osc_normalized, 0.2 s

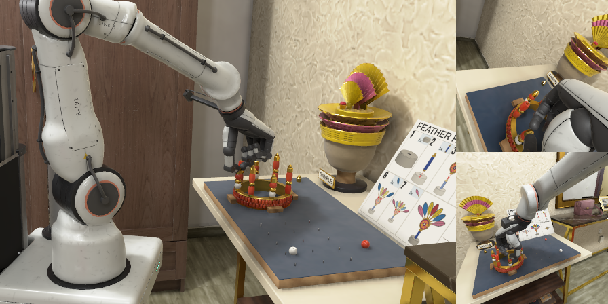R 358 348 103, 0 0 -100, 60 80 0, 1, tips 25 49 155, 26 81 156, 9 63 103, -14 58 92, -30 57 83. Camera 378 -963 527, -4 96 -27, 100 6 6

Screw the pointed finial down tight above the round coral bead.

[0.000, 0.000, 0.000, 0.000, 0.000, 0.000, 0.91, -0.034, 0.000, -0.001, 0.024, 0.001, -0.001, 0.000, 0.000, 0.000, 0.000, 0.000, 0.000, 0.000, 0.000, 0.000]
